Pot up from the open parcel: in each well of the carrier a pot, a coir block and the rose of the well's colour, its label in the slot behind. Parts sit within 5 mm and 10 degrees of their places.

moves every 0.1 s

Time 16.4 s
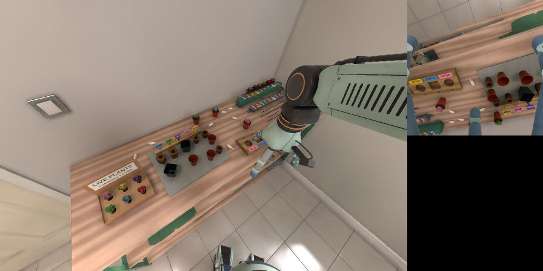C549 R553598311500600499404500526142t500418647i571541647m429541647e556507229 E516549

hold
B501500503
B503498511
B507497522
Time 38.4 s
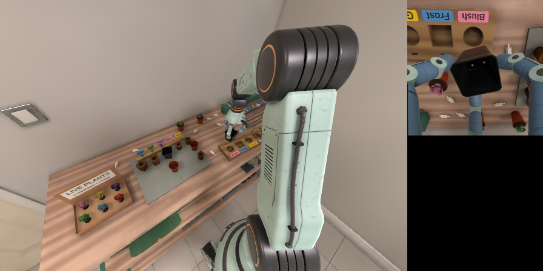C546 R541631383500600499400500500057t500463646i531518647m468519646e538520309 E467546

R548500523500509500500i494496498m506495498
R548501523500508500500
R549501523500508499500
R548502523501508499500
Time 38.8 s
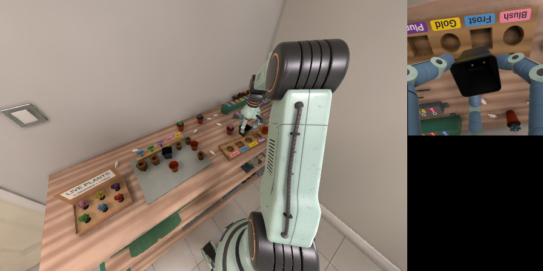C546 R563631393499600498401499513057t500463646i531518646m468518646e546526317 E467546

R548504523501507499500
R547507523500506499500
R546511522500506499500
R541516520500506500500
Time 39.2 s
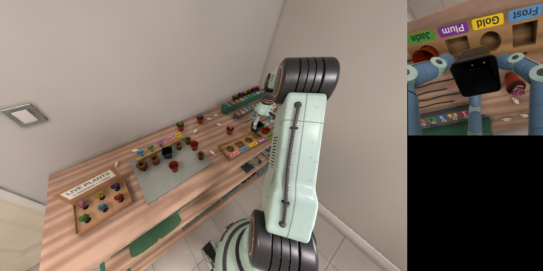C546 R583635403499600498403500523057t500463646i531518646m468518646e556535327 E467546

R531521515501505500500
R519523509501503499500
R508520504
R501514501
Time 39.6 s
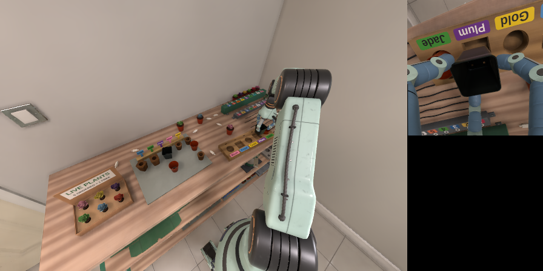C546 R590644406500600499404500526057t500463646i531518646m468518646e562543333 E467546

R499507500
hold
hold
hold
R499507500
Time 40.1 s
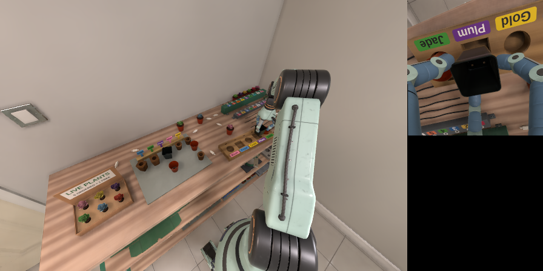C546 R590645406500600499403500526057t500463646i531518646m468518646e562544334 E467546

R499515500499499500500
R499519501i495495499m506497499
R499519501
R500515500
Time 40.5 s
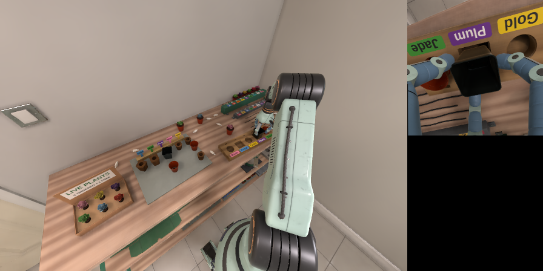C546 R589653406500600498403500525057t500463646i532518646m469518646e562547336 E467546

R500512499
R500507500
hold
hold
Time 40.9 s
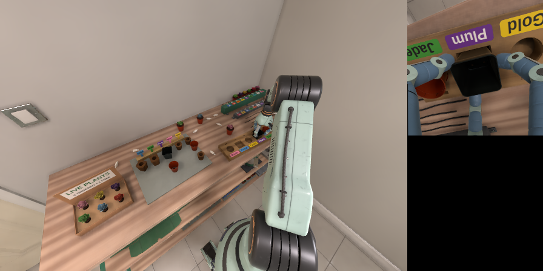C546 R589656406500600498403500525057t500463646i532517646m469518646e563549337 E467546

hold
Rt500503499i497498499m503498499
Rt500501500i499500500m501500500
Rt500498500i502501500m498501500
Rt500496500i504502500m496502500
Rt500494500i506503500m494503500
hold
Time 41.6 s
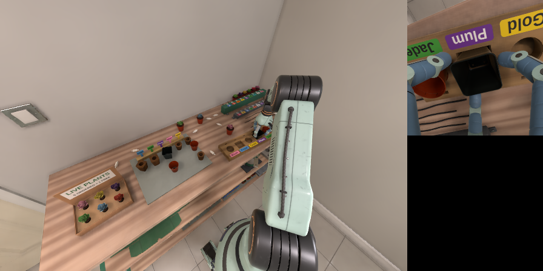C546 R589656406500600498403500525066t500458646i536520647m465520646e563549337 E467546

Rt500498500i502502500
hold
R500494500i500501500
R500484499
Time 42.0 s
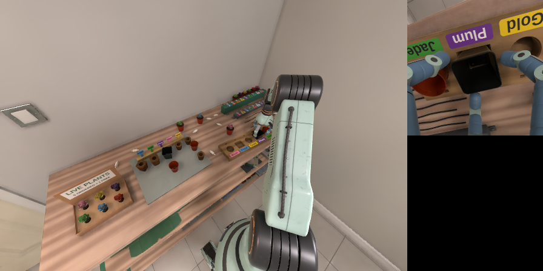C546 R589654406500600498403500525071t500456646i538522647m462522646e563548337 E467546

R495476497500498500500
R485473492500497500500
R473474488500495500500
R461480483499493500500
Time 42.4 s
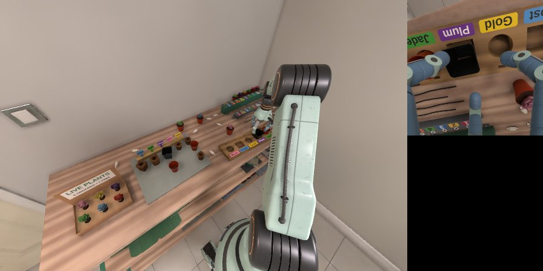C546 R581643402500600498402500519071t500456646i538522647m462522646e558540331 E467546

R454486479499492500500
R453491478500492500500
R453495478500492501500
R452497478499491501500
